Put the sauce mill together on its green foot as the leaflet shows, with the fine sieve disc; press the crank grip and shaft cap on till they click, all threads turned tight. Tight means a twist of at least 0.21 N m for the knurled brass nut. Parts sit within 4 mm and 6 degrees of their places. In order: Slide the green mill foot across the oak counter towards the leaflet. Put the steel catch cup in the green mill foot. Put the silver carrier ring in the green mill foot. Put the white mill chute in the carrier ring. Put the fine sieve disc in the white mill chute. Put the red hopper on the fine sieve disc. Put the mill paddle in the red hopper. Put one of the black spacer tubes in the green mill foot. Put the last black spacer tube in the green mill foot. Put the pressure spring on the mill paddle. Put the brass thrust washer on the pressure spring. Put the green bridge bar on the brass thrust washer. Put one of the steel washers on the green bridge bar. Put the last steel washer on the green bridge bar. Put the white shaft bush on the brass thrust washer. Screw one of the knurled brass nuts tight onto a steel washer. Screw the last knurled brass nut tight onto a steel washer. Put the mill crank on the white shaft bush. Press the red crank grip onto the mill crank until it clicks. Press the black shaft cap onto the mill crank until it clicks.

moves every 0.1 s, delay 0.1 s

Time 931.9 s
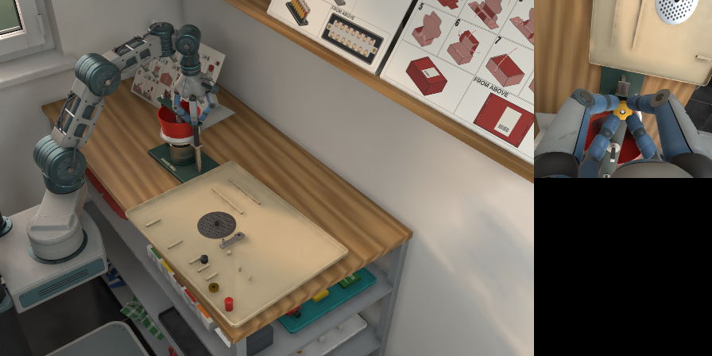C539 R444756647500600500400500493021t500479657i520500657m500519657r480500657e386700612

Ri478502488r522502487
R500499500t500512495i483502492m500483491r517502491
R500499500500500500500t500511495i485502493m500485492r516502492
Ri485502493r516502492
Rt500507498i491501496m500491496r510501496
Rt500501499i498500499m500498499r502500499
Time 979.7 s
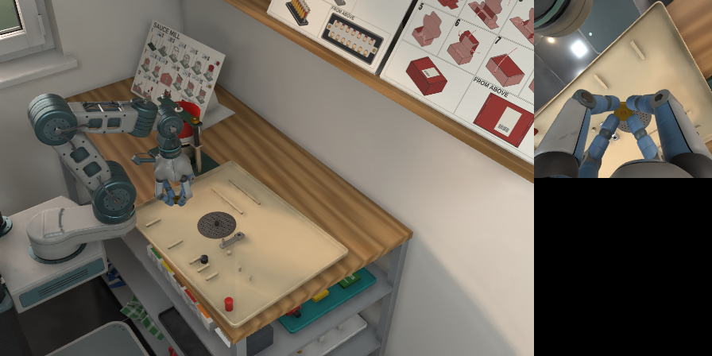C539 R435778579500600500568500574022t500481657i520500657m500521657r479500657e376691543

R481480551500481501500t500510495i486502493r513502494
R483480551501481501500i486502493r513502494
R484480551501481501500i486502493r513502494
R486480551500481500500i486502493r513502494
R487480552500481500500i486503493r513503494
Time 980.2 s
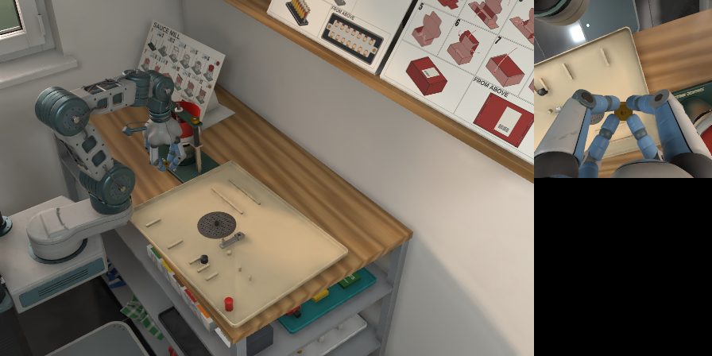C539 R426767606500600499538501592022t500481657i520500657m500522657r479500657e381689550

R488480552501481501500i486503493r513503494
R489481552501481501500i486503493m500486493r513503494
R491481552501482500500i486503493r513503494
R492481553501482500500i486503493r513503494
R493480553501482500500i486503493r513503494
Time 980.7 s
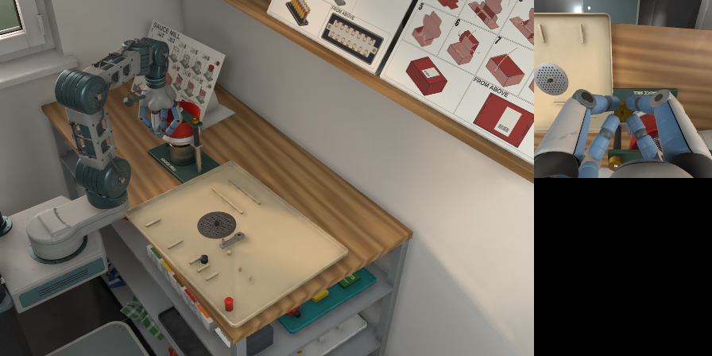C539 R420756634499600499505501600022t500481657i520500657m500522657r479500657e388686567

R493480552501481500500i486503493r513503494
R493481552501481500500i486503493r513503494
R494481553500482499500i486503493r513503494
R495481553500482499500i486503493r513503494
R495483553501482500500i486503493m500485493r513503494
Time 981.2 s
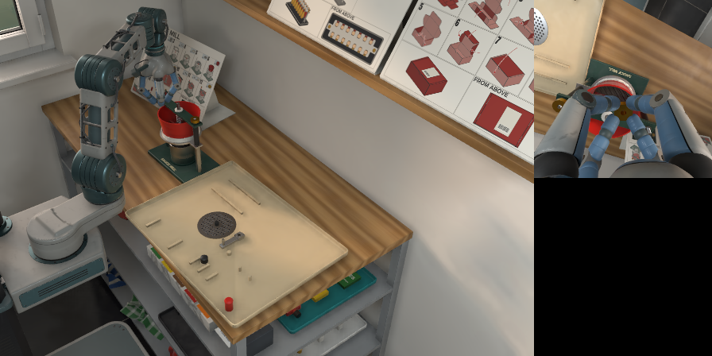C539 R416746662500600499471501596022t500481657i520500657m500522657r479500657e393689592

R494489551501482500500i486503493r513503494
R495497546501484500500i486503493r513503494
R498510528501491500500i486503493r513503494
R500519510501497500500i486503493r513503494
R502518499i486503493r513503494
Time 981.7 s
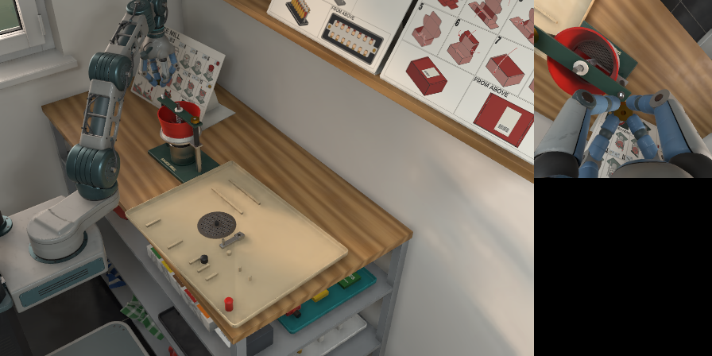C539 R414745683499600499448501585022t500481657i520500657m500521657r479500657e394701618

R502513498i486503493r513503494
R500508500i486503493r513504494
Ri486504493r513504494
Ri486504493r512504494
Ri486504493r512504494
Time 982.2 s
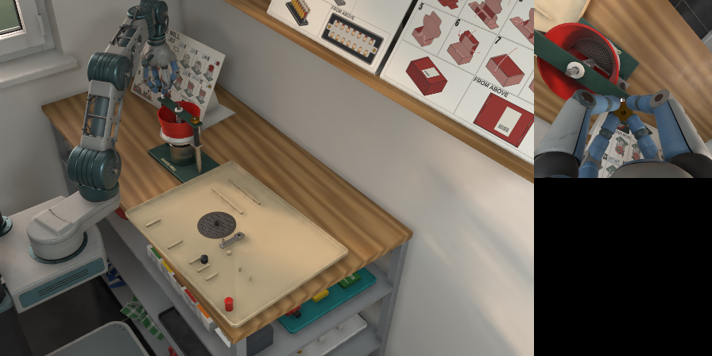C539 R414750683499600499448500585022t500481657i520500657m500521657r479500657e394699616

Ri486504493r512504494
R501502500i486504493r512504494
R502504499i486504493r512504494
R502505499i486504493r512504494
R501504499i486504493r512504495
R500504500i486504493r512504495
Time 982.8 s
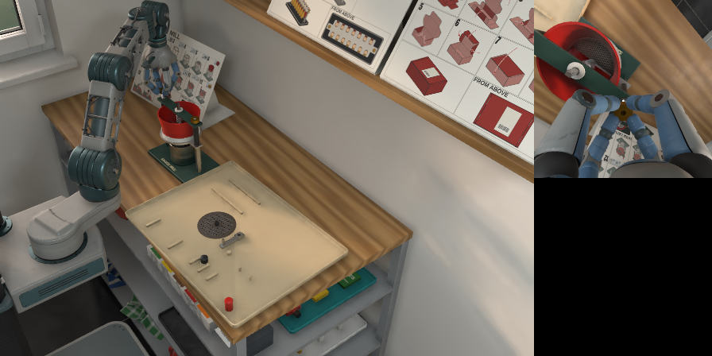C539 R415752683499600500448500585022t500481657i520500657m500521657r479500657e394699615

R500504500i486504493r512504495
R500504500i487504493r513504494
R500505500i487504493m500486493r513504494
R500507500i487504493r513504494
R500509500i487504494m500487494r513504495
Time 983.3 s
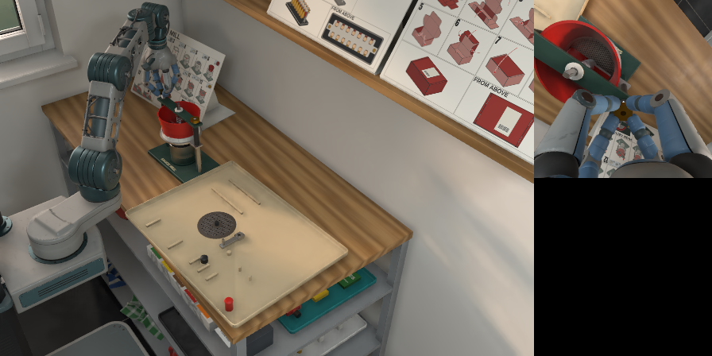C539 R415753683500600500448500585021t500481656i519500656m500521657r479500657e394699615

Ri488504494r513504494
Rt500509496i487500494r514500493
hold
R500508500499500500500
hold
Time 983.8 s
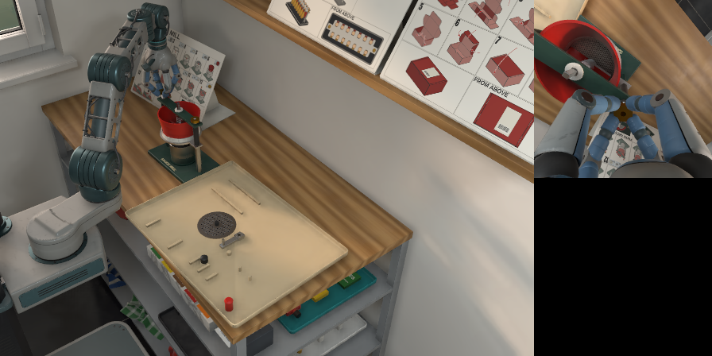C539 R415753683500600500448500585021t500481656i519500656m500522656r479500657e394699615

R500507500
R500503500
R500499500e495498502
R500496500
R499493500
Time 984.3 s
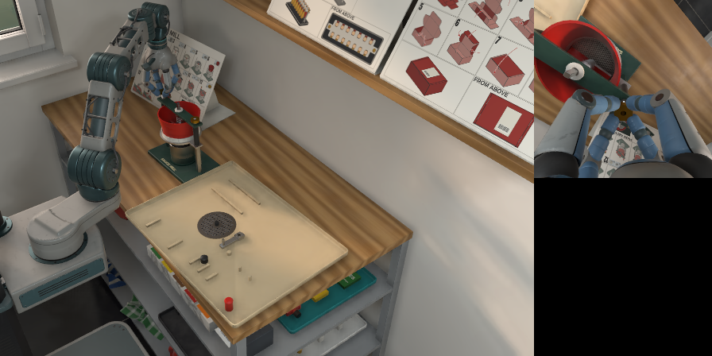C539 R415753683500600500448500585022t500481656i520500656m500522657r479500657e393699615

R500493499
R501497499
hold
hold
R500502500
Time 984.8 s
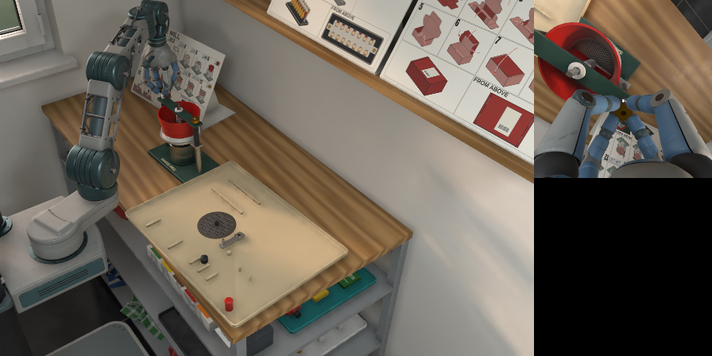C539 R415751683500600500448500585022t500481656i520500656m500522657r479500657e393699615

R500505500
R499506500
R499505500
R500504500
R501505500
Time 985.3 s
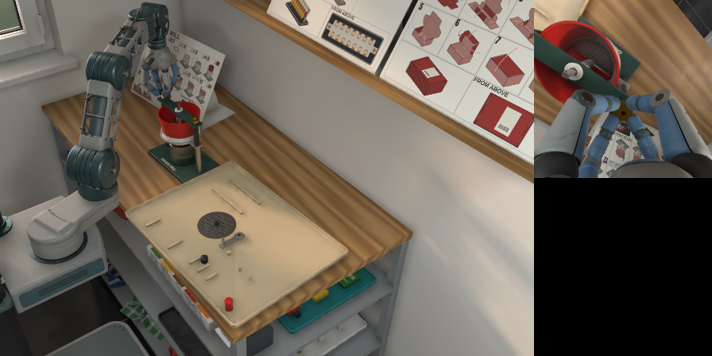C539 R414753683500600500448500585022t500481656i520500656m500522657r479500657e393698615

R501506500
R500505500
R500503500
R500502500
Ri485500493r513500494
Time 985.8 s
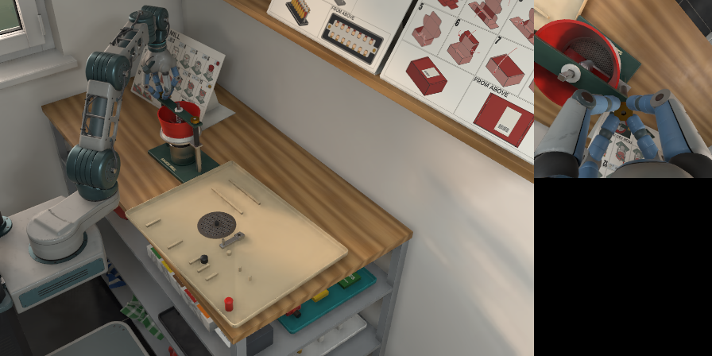C539 R414755683500600500448500585022t500481656i520500657m500522657r479500657e393698615

hold
R501501501500503500500t500511495i482500491m501483492r516500493
R501501501500521500500t500514494i478500488m501479489r521500490e504503501
R500501501500541500500t500515493i477500487m501478488r521500489
R501501500500552500500m501478489
R500501501500554500500
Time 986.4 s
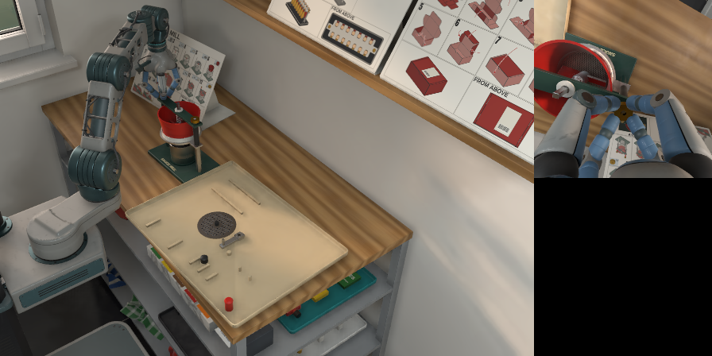C539 R414755683500600500484500599021t500481656i520500657m500521656r480500657e393699615

R501501500500554500500m501478489
R501501500500554500500m501478489
R501501500500554500500m501478488
R501501500500553500500
R501501500500553499500
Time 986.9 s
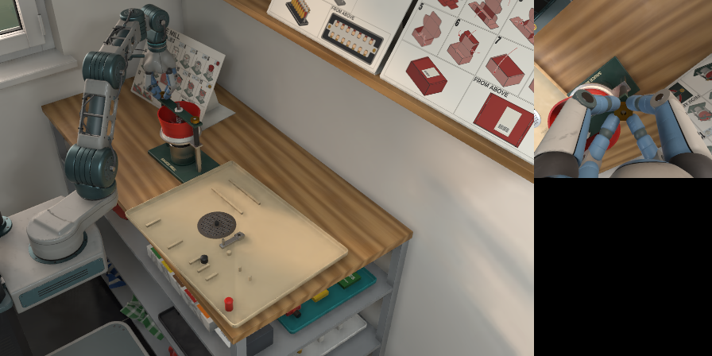C539 R414755683499600500573501568021t500481657i520500657m500521657r480500657e389700618

R501501500500554499500m501478488
R502501500500554500500m501478489
R502501500500553500500m501478488
R502501499499553500500m502479488
R501501499499553500500m502479488
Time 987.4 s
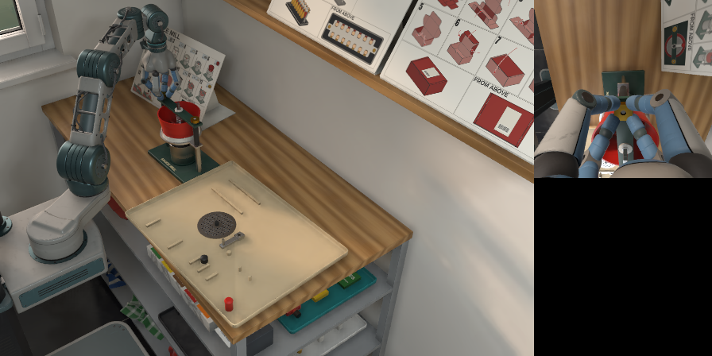C539 R414755683499600500597501478021t500481657i520500657m500521657r480500657e385700622

R501501499500553499500i476500486m502479488
R501501499500553499500m502479488
R501501499500553500500m502479488
R501501499500553500500m502479488
R501501499499553500500m502479489
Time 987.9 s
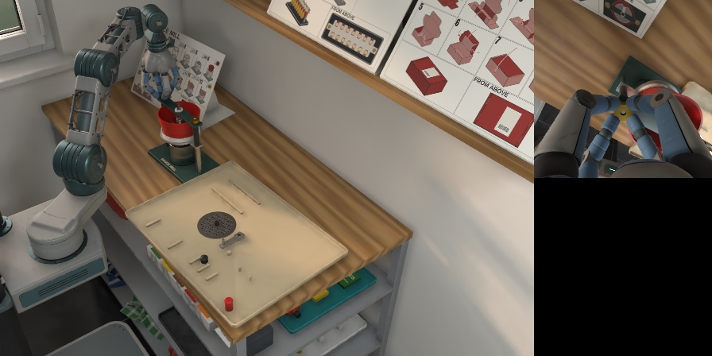C539 R414755683500600501536501407021t500481657i520500656m500521656r480500657e383700622

R501501498499553500500m502479489
R501501498499553500500m502479489
R500501499500549500500m502479489
R500501499500531500500m502479489
R500501499499512500500i477499487m502479489r521499489
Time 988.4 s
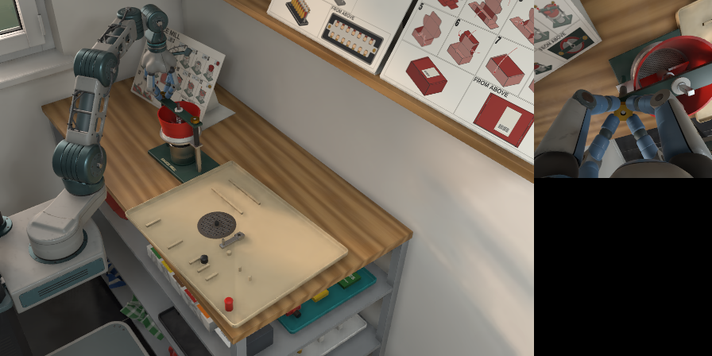C539 R414755683500600501448501414021t500481657i519500656m500521656r479500657e383700622

Ri477499487m502479489r521499489
Ri477499487m502479489r521499489
Ri477499487m502479489r521499489
Rt500512494i482499490m502484492r516499492
Rt500504498i494500497m501494497r505500497
R500501499500498500500t500499500i501500500m500501500r499500500
Rt500497500i503500500m500503500r497500500
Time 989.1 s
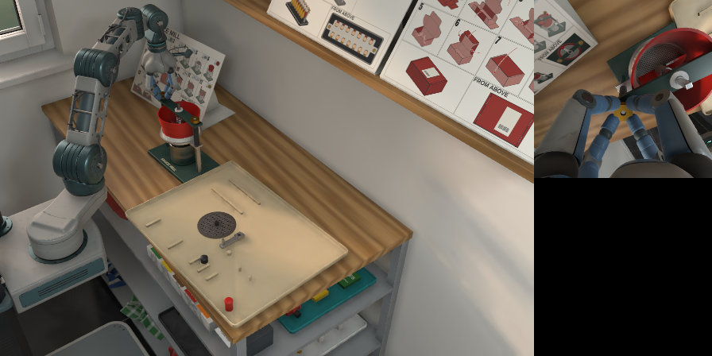C539 R414755683500600500444501417022t500481657i520500656m500521657r479500657e383699621

R499500500500494500500t500496500i504500500m500504500r497500500
R500500500500476500500
R500499500500456500500m500501500
R500499500500446500500t500498500i502500500r499500500e502500500
R500499500500444500500i502500501m500500501
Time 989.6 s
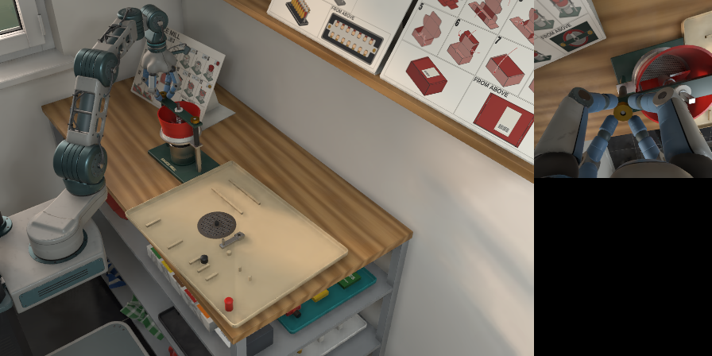C539 R414756683501600500475500403030t500476657i524500657m500525657r475500657e383699621

R499500500500444500500t500498501e503501501
R500500499500444500500m500501501r499500501
R500500500500445500500m500501500
R500500500500445500500e508501497
R501500500500444501500
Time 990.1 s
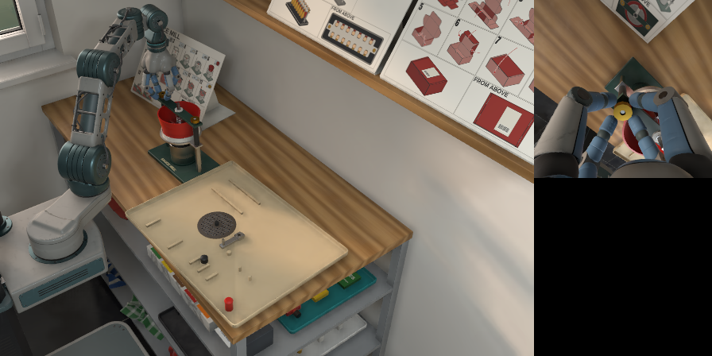C539 R414756683501600500570500428033t500474658i526500657m500526658r474500658e385699620

R500500500500444501500
R500500500500445500500
R501499500500445500500
R500499500500445501500
R500499501500445501500
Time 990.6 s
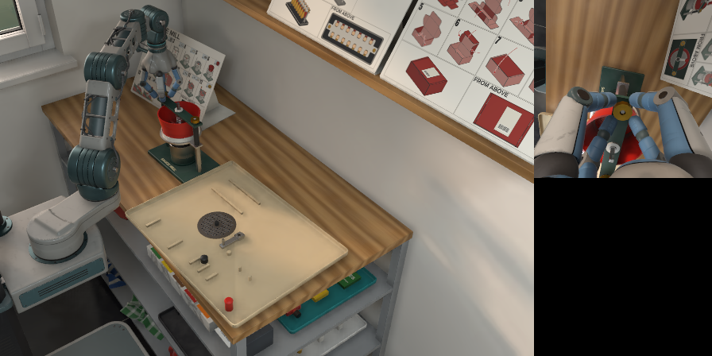C539 R414756683500600500597500522034t500474658i526500658m500526657r474500658e391699617

R502498500500445501500
R501497501500445500500
R500498501500445500500
R501498501500445500500e510508500
R501499501500445500500e508509501
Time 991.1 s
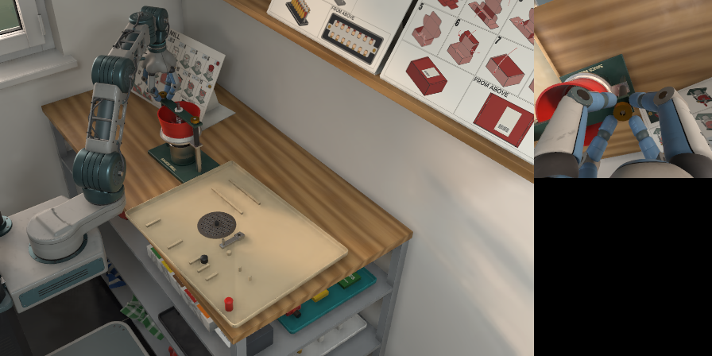C539 R414756683500600500532500595034t500474658i526500658m500526657r474500658e397700614

R500501500500445501500e503507500
R499501500500445501500
R499500500500444500500
R500500500500444500500e504506499
R500500500500445500500
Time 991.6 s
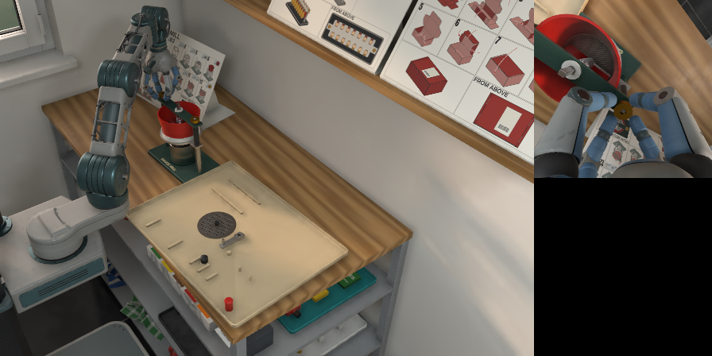C539 R414755683500600500436500577034t500474658i526500658m500526657r474500658e400704614

R500500499500445500500
R500500499500444500500
R500500500500444500500
R500500500500445500500e502502500
R500499500500445500500
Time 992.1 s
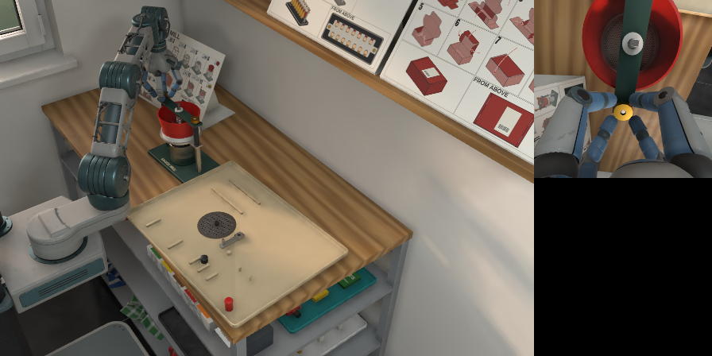C539 R414756683500600500401500485034t500474658i526500658m500526657r474500658e401705614

R501500500500448500500
R500500500500467500500
R499500500500488500500
hold
hold
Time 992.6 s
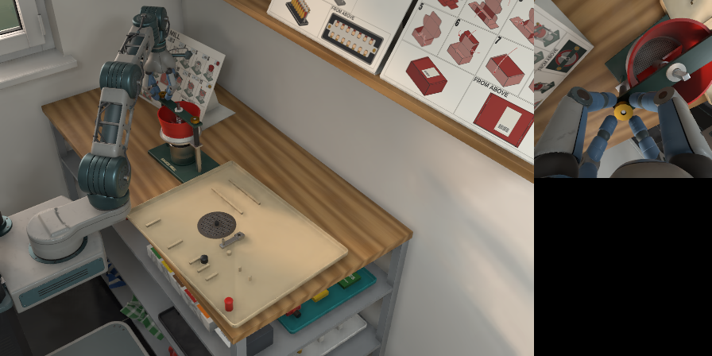C539 R414755683500600500434500425034t500474658i526500658m500526657r474500658e401705614

R501500500t500506500i495500500m500495500r506500500
R501499500500501500500
Rt500506500i495500500r506500500
R500500500500505500500t500506500i495500500m500500499r501500499
R501500499500524500500t500503498i496500498m500495498r506500497
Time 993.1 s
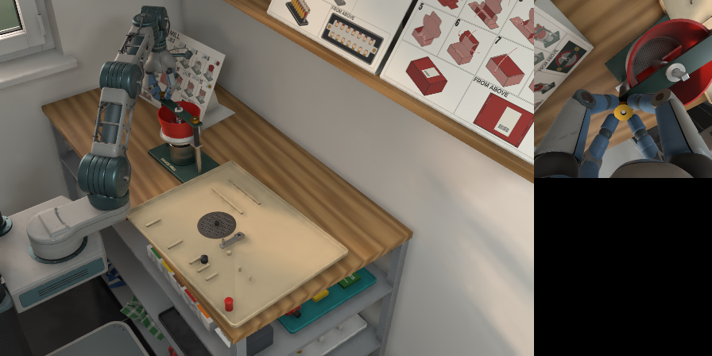C539 R414755683500600500433500426026t500479658i522500658m500523658r477500659e401705614

R500500499500545500500t500509495i487500493m500486493r515500492e501502499
R500500500500555500500t500514492i479500489m500477489r525500488
R500499500500556500500t500516491i477500487m500475487r526500486
R500499500500556499500t500515492e501502500
R500499500500556499500
